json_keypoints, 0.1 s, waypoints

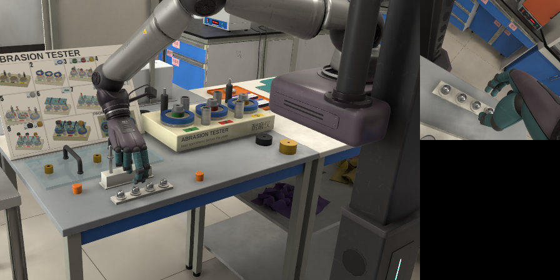R 330 403 64, 0 0 -100, -100 6 0, 40, tips 15 19 125, 24 74 125, 6 74 125, -10 40 66, -21 39 60. Base. Camera -577 876 584, 73 -56 -39, -59 -81 6
{"arm": {"points": [329.7, 403.2, 184.4, 359.9, 401.7, 64.4, 299.5, 405.1, 64.4], "thumb": [15.2, 18.9, 124.5], "index": [24.2, 74.5, 125.4], "middle": [6.2, 74.3, 125.1], "ring": [-10.1, 40.3, 65.8], "little": [-21.5, 38.8, 59.8]}, "base": [0.0, 0.0, 0.000]}

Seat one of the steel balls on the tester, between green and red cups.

{"arm": {"points": [329.7, 403.6, 159.4, 354.2, 401.6, 39.4, 305.1, 405.3, 39.4], "thumb": [15.2, 23.9, 124.5], "index": [24.0, 68.5, 125.4], "middle": [6.2, 68.2, 125.1], "ring": [-10.1, 40.3, 65.4], "little": [-21.4, 38.8, 59.8]}, "base": [-0.1, 0.2, 0.000]}
